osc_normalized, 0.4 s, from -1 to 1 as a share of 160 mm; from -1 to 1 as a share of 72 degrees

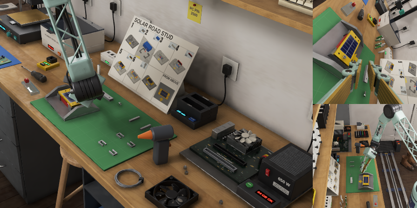R 586 -326 107, 46 72 -52, 69 9 72, 19. Base. Camera -215 -1616 977, 57 63 -52, 76 -65 5

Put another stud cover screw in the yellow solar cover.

[0.145, -0.057, 0.007, -0.232, -0.098, 0.266, 0.79, 0.000, 0.000, 0.000]
